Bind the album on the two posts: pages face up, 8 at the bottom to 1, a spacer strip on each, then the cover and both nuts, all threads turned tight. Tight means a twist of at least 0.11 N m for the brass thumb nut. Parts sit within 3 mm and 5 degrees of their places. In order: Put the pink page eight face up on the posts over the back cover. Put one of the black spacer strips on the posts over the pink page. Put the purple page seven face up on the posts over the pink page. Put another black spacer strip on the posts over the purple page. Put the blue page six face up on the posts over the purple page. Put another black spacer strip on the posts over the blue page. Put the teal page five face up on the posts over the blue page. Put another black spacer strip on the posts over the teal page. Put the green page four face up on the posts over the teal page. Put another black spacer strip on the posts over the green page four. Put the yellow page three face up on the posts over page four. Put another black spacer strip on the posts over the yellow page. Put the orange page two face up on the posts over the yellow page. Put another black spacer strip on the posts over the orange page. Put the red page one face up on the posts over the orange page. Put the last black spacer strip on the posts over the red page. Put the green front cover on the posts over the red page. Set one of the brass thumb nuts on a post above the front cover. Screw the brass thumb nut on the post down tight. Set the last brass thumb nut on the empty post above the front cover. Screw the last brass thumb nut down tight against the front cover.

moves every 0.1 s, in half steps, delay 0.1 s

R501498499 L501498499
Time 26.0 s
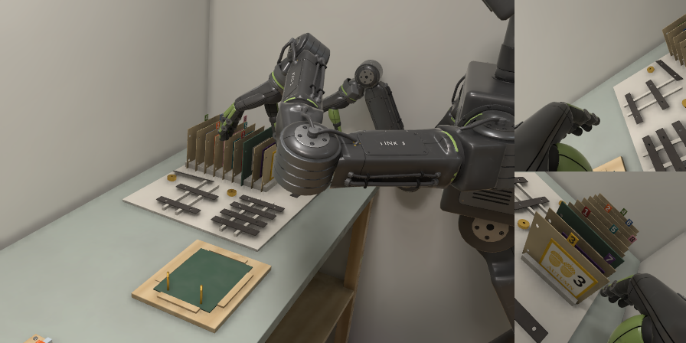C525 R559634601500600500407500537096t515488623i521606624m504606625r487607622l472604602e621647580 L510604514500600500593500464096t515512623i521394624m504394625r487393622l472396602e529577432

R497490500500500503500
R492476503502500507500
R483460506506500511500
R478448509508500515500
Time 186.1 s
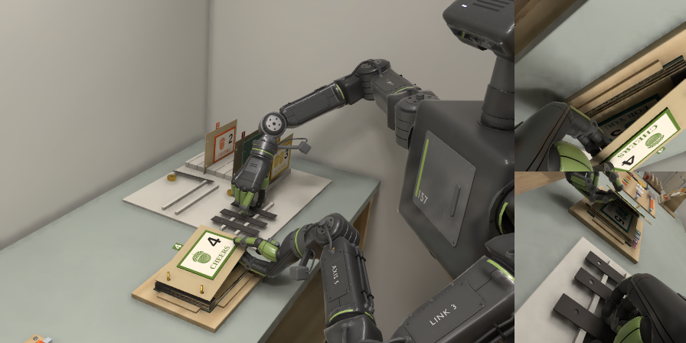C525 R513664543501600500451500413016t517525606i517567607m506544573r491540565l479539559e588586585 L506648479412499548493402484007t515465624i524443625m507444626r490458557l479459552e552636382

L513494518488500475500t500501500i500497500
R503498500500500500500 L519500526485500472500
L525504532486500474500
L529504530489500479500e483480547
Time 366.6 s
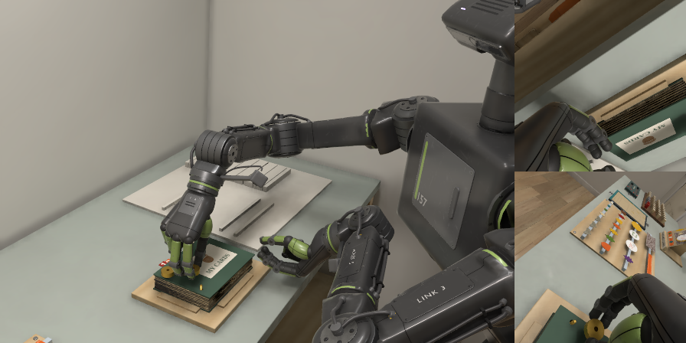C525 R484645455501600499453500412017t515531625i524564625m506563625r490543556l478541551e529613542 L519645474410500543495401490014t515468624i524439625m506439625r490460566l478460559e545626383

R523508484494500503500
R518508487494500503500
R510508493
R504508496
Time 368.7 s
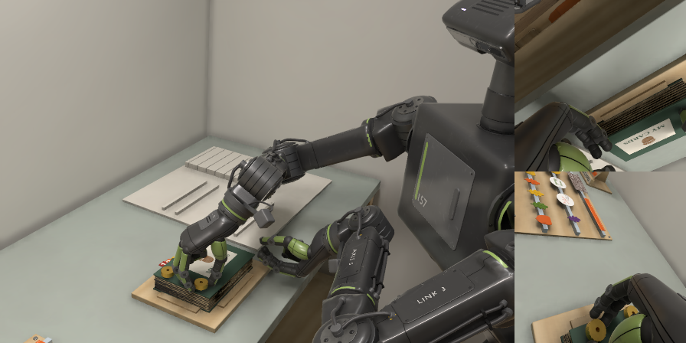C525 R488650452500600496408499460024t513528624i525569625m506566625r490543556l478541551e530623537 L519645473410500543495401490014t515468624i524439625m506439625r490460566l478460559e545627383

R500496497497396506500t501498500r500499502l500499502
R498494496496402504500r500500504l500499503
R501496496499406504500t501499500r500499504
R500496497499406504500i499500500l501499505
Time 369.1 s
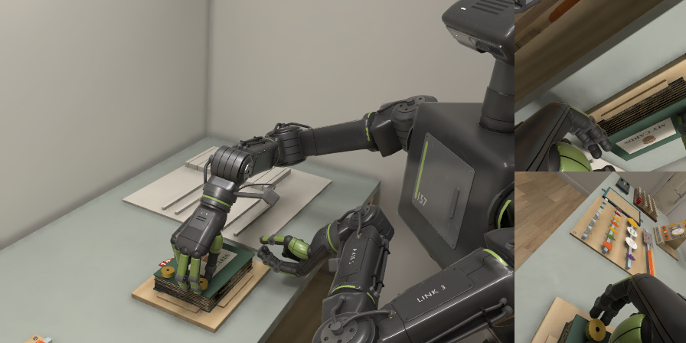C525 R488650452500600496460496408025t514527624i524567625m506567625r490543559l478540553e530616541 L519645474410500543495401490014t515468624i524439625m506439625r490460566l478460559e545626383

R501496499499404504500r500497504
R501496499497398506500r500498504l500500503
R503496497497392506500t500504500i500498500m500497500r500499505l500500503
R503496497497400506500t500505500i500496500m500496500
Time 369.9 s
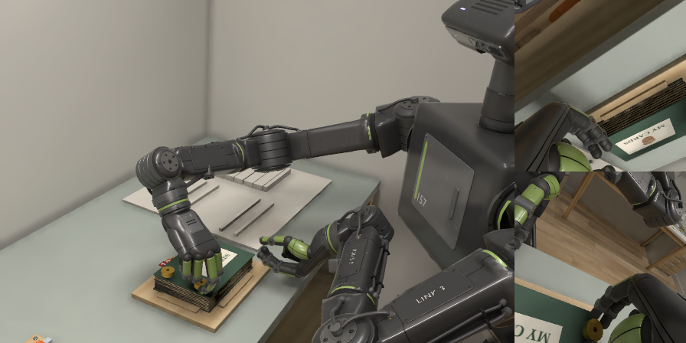C525 R487650451499600495566497425020t515528625i524565625m506562625r490540566l478539560e521613524 L519645473410500543495401489014t515468624i524439625m506439625r490460566l478460559e545627383

R503498503501604496500t501512498i499496499m500498499r500500497l501500498
R503498500500606494500t501514497i499494499m500495498l501500497
R503498497498600496500t503512497i499493498m500494497r500500497
R504498496500598497500m500493497r500500497l501500498e528522537
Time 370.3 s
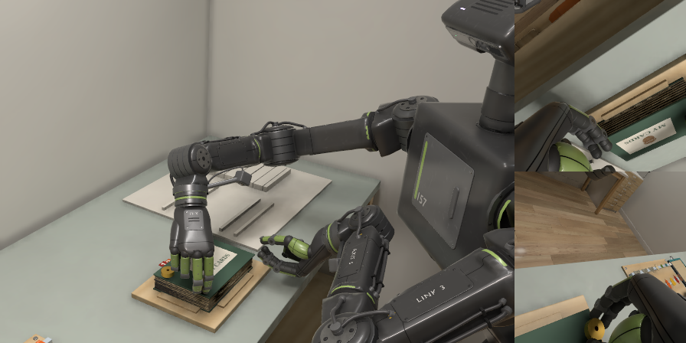C525 R487650452500600496499496400017t513531624i524565625m506562625r490540564l479540557e528615539 L520645474410500543495401490014t515468624i524439625m506439625r490460566l478460559e545627383

R505498494500598497500t504512497i499493498r500500497l501500498e530558503
R504498496498600496500m500495498r500500497l500500498e533588468
R501498496500608494500e522576447
R500498497501614496500t504510497i499495499m500496499r500500498l500500498
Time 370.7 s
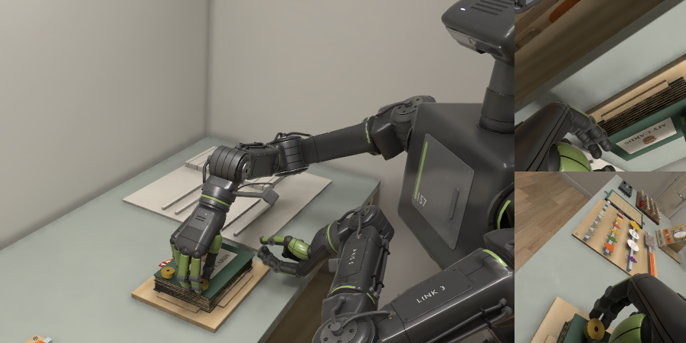C525 R488650452501600496432497427017t513531624i524564625m506561624r490540560l479540555e534629535 L519645474410500543495401490014t515468624i524439625m506439625r490460566l478460559e545626383

R500496497501604499500t501504499i500498500m500499500r500501500l501500500
R500496497501584499500t500499500i500501500m500501500r500500501l501500501
R500498497500524500500t500498500i500504500m500504500
R500498497500458503500t501498500l500500501
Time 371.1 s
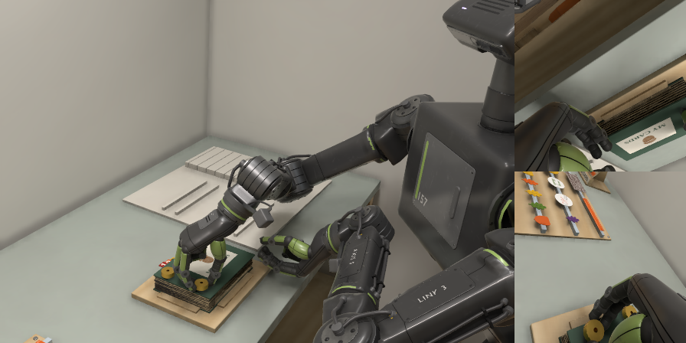C525 R488650451500600495401499485020t512528625i524564625m506562624r490540560l479540555e533634525 L519645474410500543495401489014t515468624i524439625m506439625r490460566l478460559e545626383

R503498500502414504500i500501500
R503498500500392506500
R501496501500388506500i500499500e495460550
R500496500497394506500t501500500m500501500r500500502l500500502
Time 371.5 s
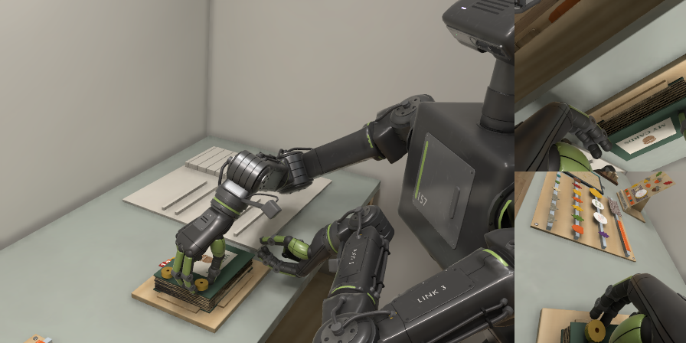C525 R488650451500600496431497428024t513527625i524566625m506565625r490540561l479540555e534627537 L519645474410500543495401490014t515468624i524439625m506439625r490460566l478460559e545626383

R501496499497398506500i500501500r500500503
R501496499497398506500t501500500r500500502
R500496497499396504500t501500500r500500502l500500501
R501496499500390506500
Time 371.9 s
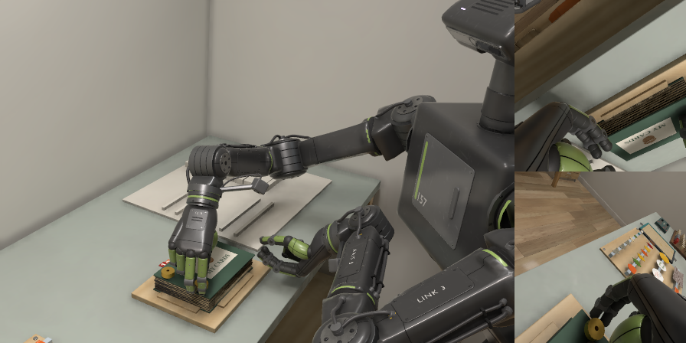C525 R487650452500600496501496400025t514527625i524567625m506566625r490540563l478540557e528622532 L519645474410500543495401490014t515468624i524439625m506439625r490460566l478460559e545627383

R503496497499390507500t501506500i500495500m500496501r500500503l500499502
R503496497497402506500i500499500
R501498499499428504500t501506500i500501500m500496501
R503498500500464503500t500502499i500498499m500499499
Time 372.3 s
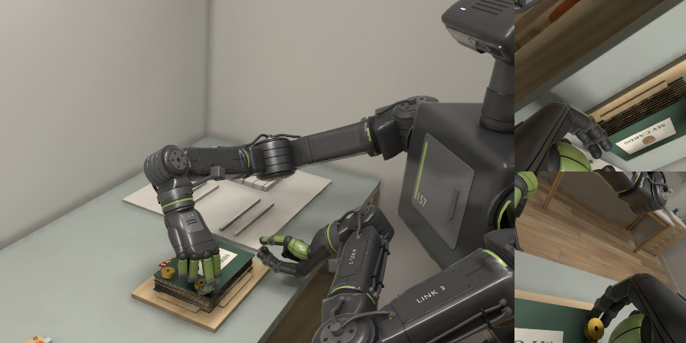C525 R487650451500600495569496427020t515530625i524566626m506563626r490540566l478539559e521616517 L519645473410500543495401489014t515468624i524439625m506439625r490460566l478460559e545627383

Rt500506498i499493499m500498498r500501499l501501499
Rt500509497m500497498r500500497l501501497
Rt501510497m500496498
R501498501501512499500t502512496i499494498m500495498r500500497l501500497
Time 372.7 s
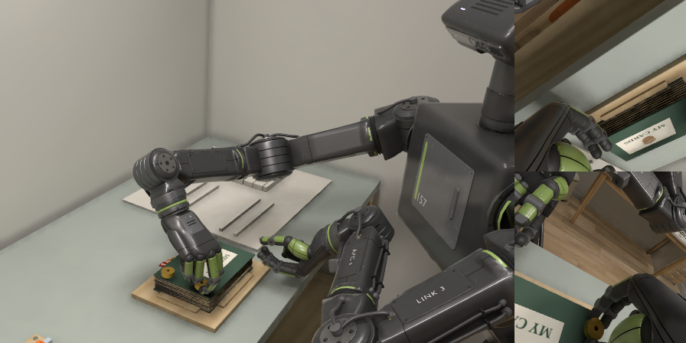C525 R488650451499600495575497434018t514531624i524565626m506562625r490540564l479540557e521615516 L519645474410500543495401490014t515468624i524439625m506439625r490460566l478460559e545627383

R501498501501542499500r500500497
R503498500500574497500t502511497i499493498r500500497l500500498
R503498500501598496500r500500497l500500498
R503498500500610494500r500500497l500500498e540524581
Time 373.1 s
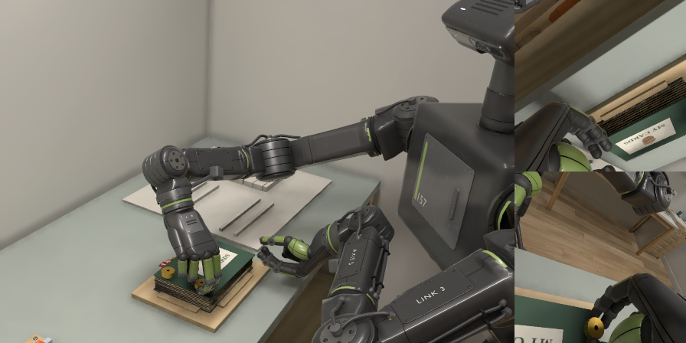C525 R487650451499600496544497410017t514532624i524565625m506562625r491540561l479540555e526621527 L519645474410500543495401489014t515468624i524439625m506439625r490460566l478460559e545627383

R504498498500610494500e539522567
R504498496500606494500r499501498l500501498e543552527
R503498497500606494500e541570494
R503498497501608496500
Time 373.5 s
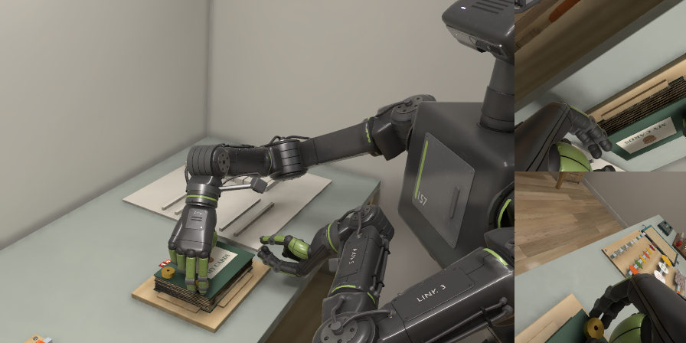C525 R488650452500600496466496406017t514531624i524564625m506562624r490540558l479540552e534630535 L519645474410500543495401490014t515468624i524439625m506439625r490460566l478460559e545627383

R501498496501612496500t503512497r500501499l500501499e513538466
R500498497501614496500t503510498i499496499m500497499
R500498497501604496500t501504499i500499500m500499500
R498498496501582496500t500500499i500501500m500501500r500499501l500499501
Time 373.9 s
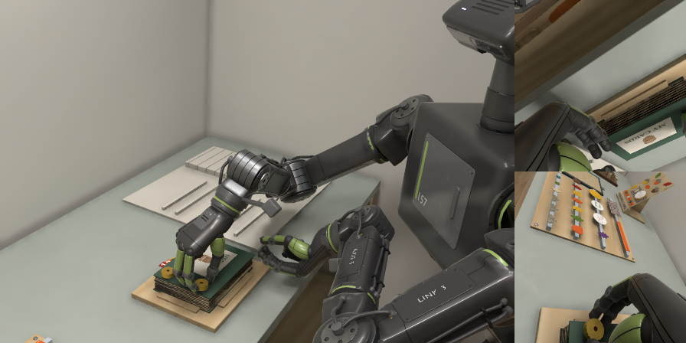C525 R488650452500600495408498462017t514530625i524564625m506561624r490541557l478541551e536637525 L520645474410500543495401490014t515468624i524439625m506439625r490460566l478460559e545626383

R500498497501522499500t500498499i500504500m500504500
R500498497501458501500
R501498499502414504500i500502500
R503498500500394506500t501501500
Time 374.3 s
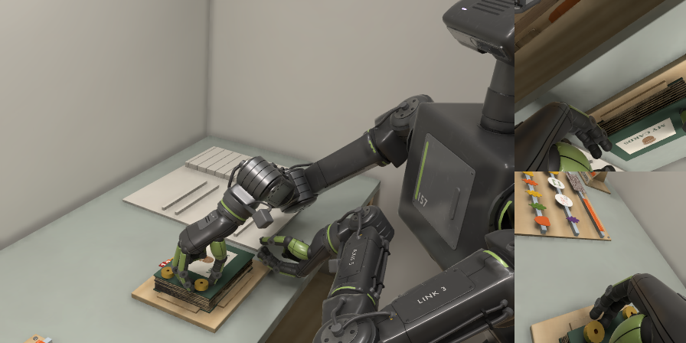C525 R488650451500600496408498462025t513526624i524567625m506565624r490540558l478540552e536636528 L519645473410500543495401489014t515468624i524439625m506439625r490460566l478460559e545626383

R503498500500388506500
R500498500499390504500
R501496499499392504500t501500500m500501500r500500502l501500502e472456507
R501496499499394504500l501498503
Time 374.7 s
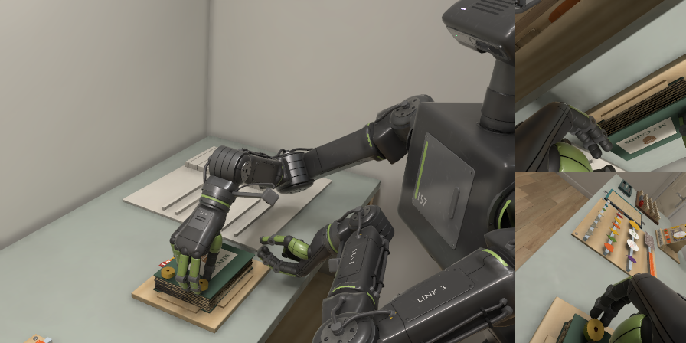C525 R487650451500600496465496406024t514527624i524567625m506565624r490540558l478540552e533628535 L519645474410500543495401490014t515468624i524439625m506439625r490460566l478460559e545627383

R501498499499392504500m500501501r500501505l501499505
R503498497499386504500m500501501r500500504
R503496497497390506500t501504500m500496500r500500505l500500504
R503496497497404506500m500495500
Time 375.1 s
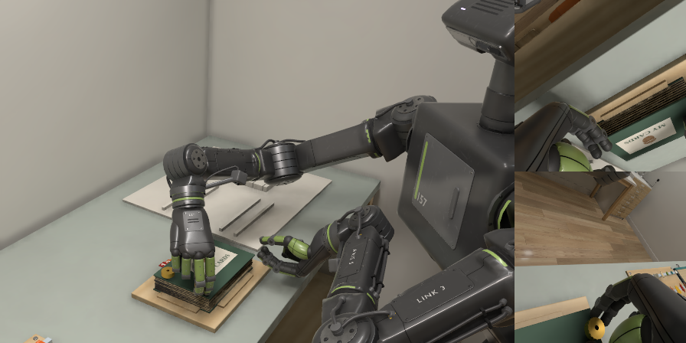C525 R487650451500600496545496411025t514527624i524567625m506566625r490540563l479539557e524620522 L519645474410500543495401490014t515468624i524439625m506439625r490460566l478460559e545627383

R503496500500452503500m500495500
R503498500503520500500t500499500m500501500
R501498501501572499500t500504499i500497500m500499499
R503498503501602496500t501509498i499495499m500497498r500500497l501500498e537532581
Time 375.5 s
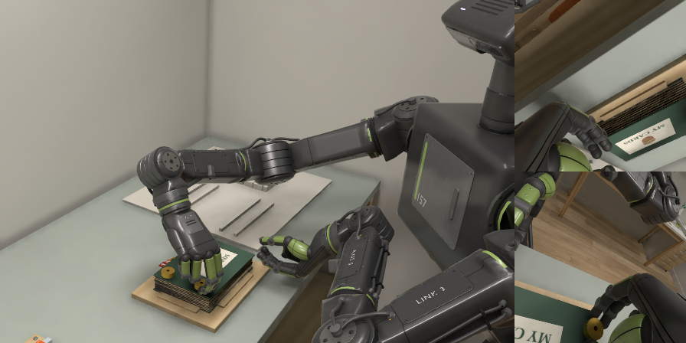C525 R487650451499600496557497418021t515529624i524567625m506563625r490540566l479539559e524621522 L519645473410500543495401489014t515468624i524439625m506439625r490460566l478460559e545627383

R504498501500614494500t501511497i499494499m500494498
R504498498500614494500r500500497l501500497e547546549
R503498497498612496500t503510497i499494498m500493498r500500497l501500497e545556520
R503498497500610497500r500500497
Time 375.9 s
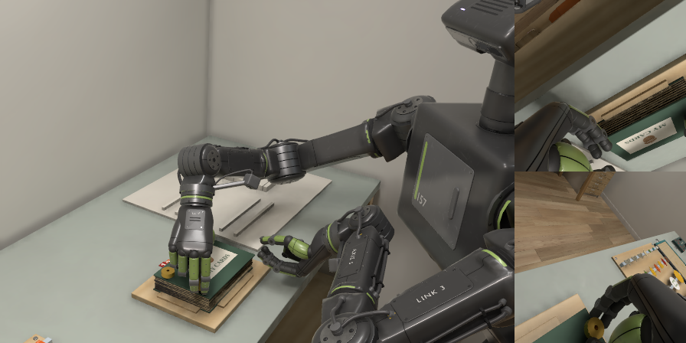C525 R488650452500600496479496402017t514532624i524565625m506562625r490540563l479539557e534630534 L519645474410500543495401490014t515468624i524439625m506439625r490460566l478460559e545627383

R503498497501610496500m500495498r500500497l500500498
R501498496500612494500r500500497l500500498e509532462
R501498496500612497500t502507498i500497499m500497499r500500499
R500496497500600497500t500502500i500499500m500499500r500500501l500500501
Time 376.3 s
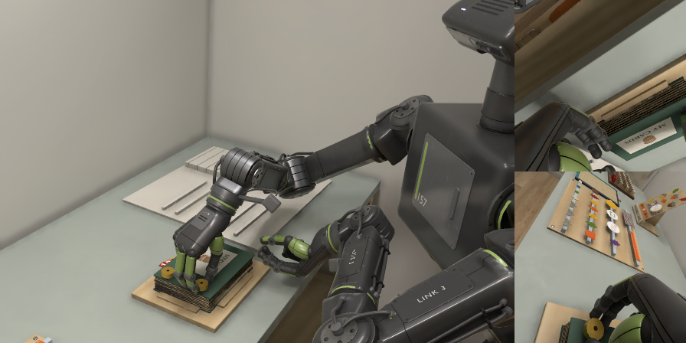C525 R488650452501600496414498448017t514530624i523564625m507561624r491540559l479539554e536636528 L520645474410500543495401490014t515468624i524439625m506439625r490460566l478460559e545627383

R500496497501568499500t500499500i500502500m500502500
R500498497501504501500i500503500m500503500
R500498497502442504500
R501498499502404504500i500499500l501500500
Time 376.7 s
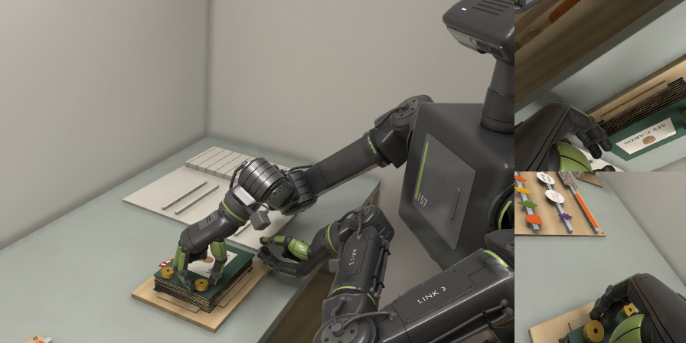C525 R488650451500600496404499473023t513527624i524566625m507563625r491540560l479539555e536637526 L519645473410500543495401489014t515468624i524439625m506439625r490460566l478460559e545627383

R503498500500390506500i500499500
R500496500497388506500
R499496499497392506500
R500496497497392506500e470456500
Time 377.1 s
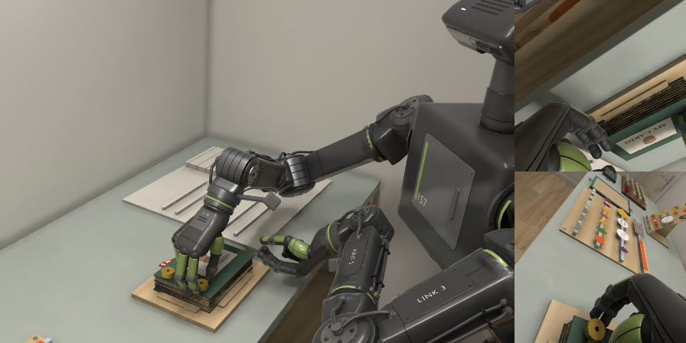C525 R488650451500600496452497412022t514528624i524566625m507564625r491540560l479539555e534630534 L519645474410500543495401490014t515468624i524439625m506439625r490460566l478460559e545627383

R501496499497392506500i500499500
R501496499499390504500
R503498497500386506500t501502501i500502501m500498501r499500506l500500505
R501496499499396507500t501504501m500496501
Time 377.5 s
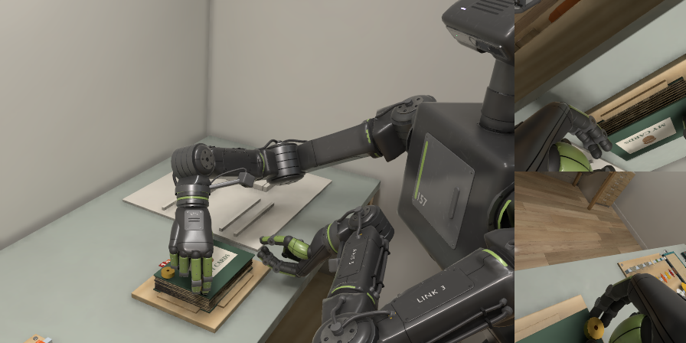C525 R487650451500600496531496405021t514529624i524566625m507564625r491540561l479539555e525622525 L519645474410500543495401490014t515468624i524439625m506439625r490460566l478460559e545626383

R503496500499412504500m500501500
R503496500500446503500t500501500i500498500m500499500
Rt500505498i500496499m500496498r500501499l500500499
R504498501500496500500t500510497i499494499m499493498r500500497l500500498
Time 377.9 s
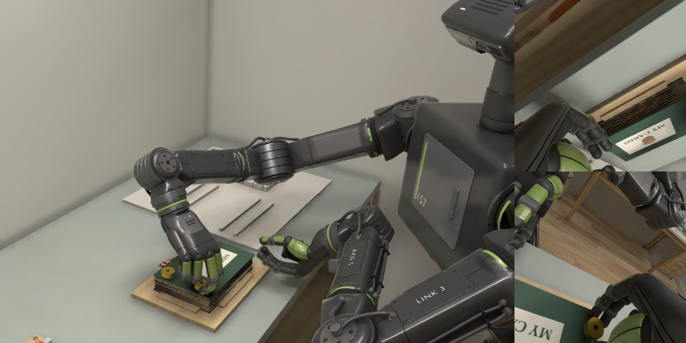C525 R487650451500600495575497434020t515531625i524567626m507564626r490540566l479539560e521616515 L519645473410500543495401489014t515468624i524439625m506439625r490460566l478460559e545627383

Rt501513496i499493498m499492497l501500497
Rt501508498i499496499m500495498r500500497
R501498499501502501500t501510497i499495499m500495498r500500497l501501497
R503498500500526500500t501509498i499496499r500500497
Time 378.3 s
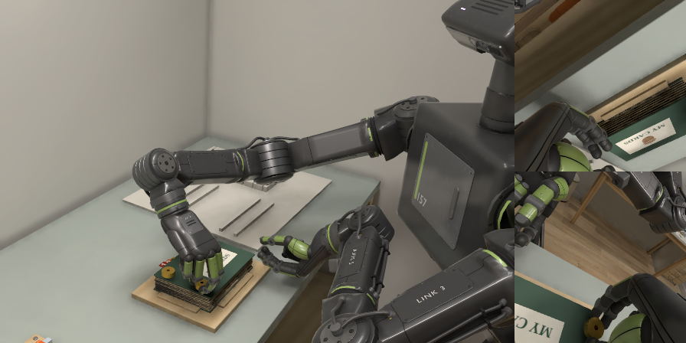C525 R487650451500600495575497434017t515532624i524566625m506562625r490540562l479539556e521616515 L519645474410500543495401489014t515468624i524439625m506439625r490460566l478460559e545627383

R503498500500560497500t501508498r500500497l500500498
R503498500500588497500r500501497l500500498e531532573
R503498500501606496500i500497499m500496499l500500498
R503498500500614494500
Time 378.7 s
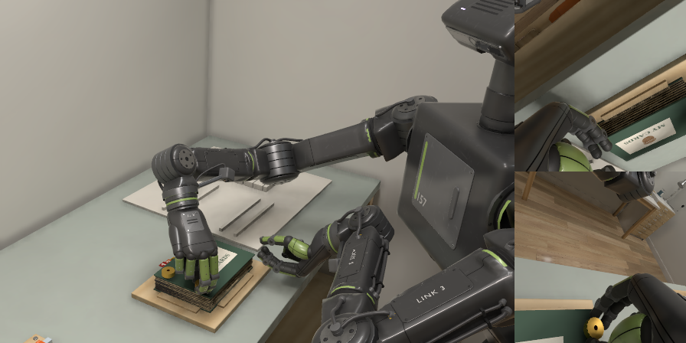C525 R487650452499600496525497403017t514532624i523566625m506562625r490540559l479540553e527623529 L520645474410500543495401490014t515468624i524439625m506439625r490460566l478460559e545627383

R503498497500612494500t502511497i500496499m500495498r500501498l500501498e547550538
R503498497500610494500t502512497i499495499e541554511
R503498494500610494500t502512496
R503498494500610494500r500501499l500501499
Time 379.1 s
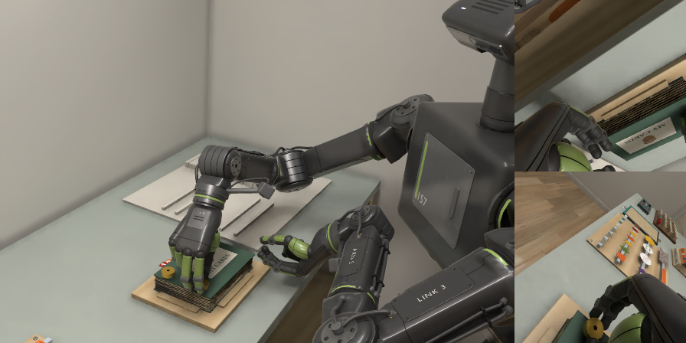C525 R488650452500600496446497416017t514532624i524565625m506561625r490541557l478541552e535632534 L519645474410500543495401490014t515468624i524439625m506439625r490460566l478460559e545626383

R501498496500614494500
R501498496501608496500t501507498i500498499m500498499
R500498494501596496500t500501500i500501500m500501500r500499501l500499501
R498498496501550499500t501499500i500503500m500503500
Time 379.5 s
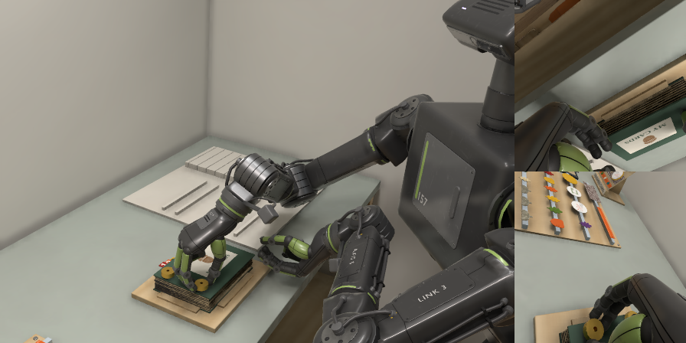C525 R488650451500600495402499479018t512529624i524564625m506561625r490542556l478541551e536637523 L520645474410500543495401490014t515468624i524439625m506439625r490460566l478460559e545626383

R500498497501482501500t502498500i500505500m500504500
R501498499503428503500i500501500
R503500500502398504500
R501498501500388506500
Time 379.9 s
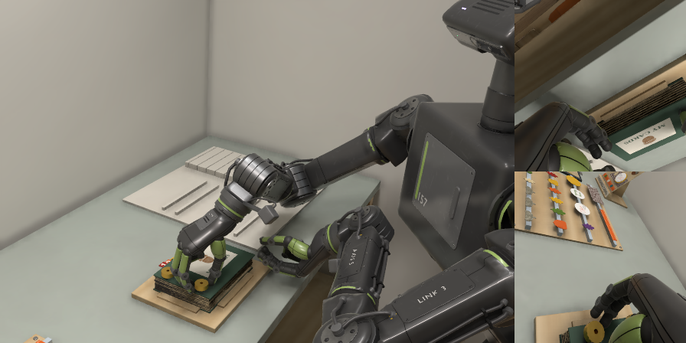C525 R488650451500600496418497442024t514527625i524567625m506565625r490541557l478540552e536635531 L519645474410500543495401490014t515468624i524439625m506439625r490460566l478460559e545626383

R503498500499390504500e490470529
R501496499499392504500t501500500m500501500r500500502l501500501
R500496497499392504500m500502500r500500504l501498503
R501496499499392504500r500499503l501499505
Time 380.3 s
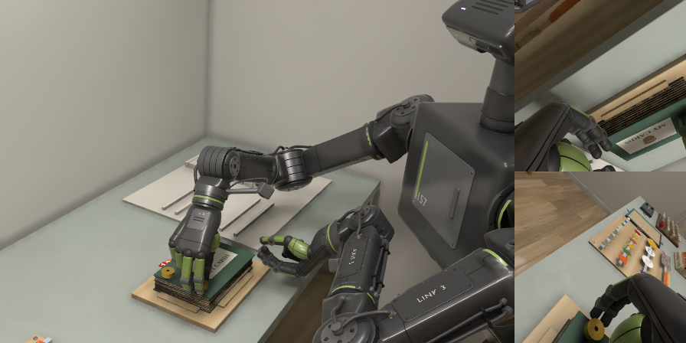C525 R487650451499600496486496401024t515527624i524566625m506566625r490541559l478540553e532628533 L519645474410500543495401490014t515468624i524439625m506439625r490460566l478460559e545626383

R501498499499388504500
R501498499499388507500t500506500i500501501m500496501r500500506l500500505e451450432
R503496497499400507500i500501500
R503496500499428504500m500495500
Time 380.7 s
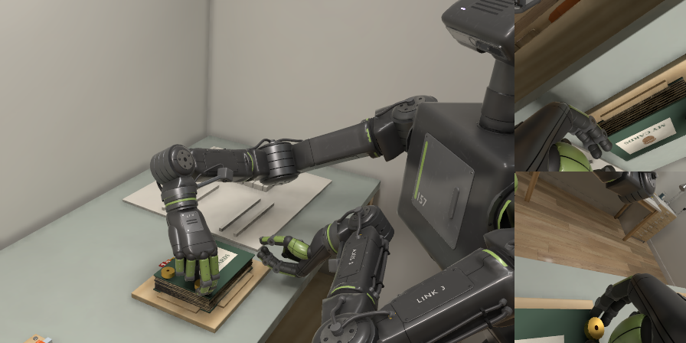C525 R487650451499600495561497421021t515531625i524568626m506564626r490540565l479539559e523619520 L519645474410500543495401490014t515468624i524439625m506439625r490460566l478460559e545627383

R504496498500490500500t500501499i500498499m500499499
R503498500503554497500t500506498i500496499m500498498r500500499l500500499
R504498501501594496500t501510497i499495499m500497498r500500497l501500497
R504498501501610496500t502508498m500497499
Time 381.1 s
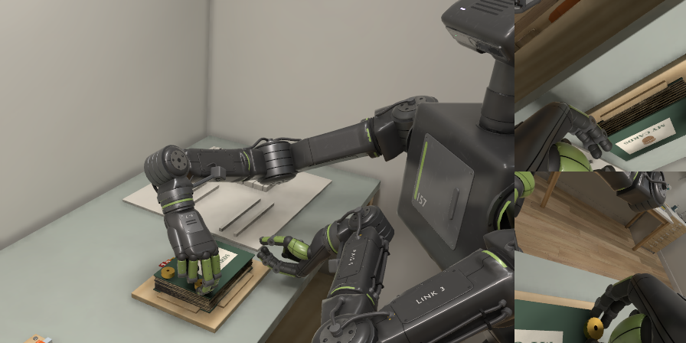C525 R487650451499600496539497408018t514531624i524566625m506563625r490540565l479539559e526622525 L519645474410500543495401489014t515468624i524439625m506439625r490460566l478460559e545627383

R503498500500614494500t503509498r500500497l501501497
R503498497498614496500t503510497i499495499m500495498r500500497l501500497e548556531
R503498497500612497500t503511497l500500498e544562503
R503498497501614496500t503512497i499494499r500500497l500500498
